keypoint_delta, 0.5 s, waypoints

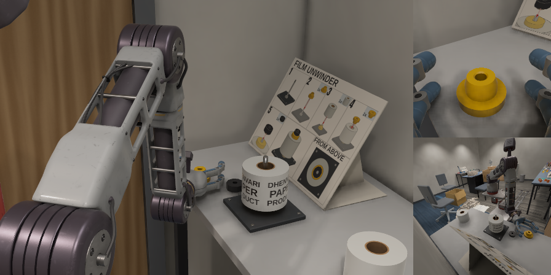R -20 658 1271, 25 13 96, 97 0 -25, 95, tips 19 -55 147, 18 56 147, -18 56 146, -18 -56 147. Base. Camera 691, 0 41 91, 100 0 0

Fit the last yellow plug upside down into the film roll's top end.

R500503500504500499495500502t500501500i500499500m500498500r500503500 B500500500
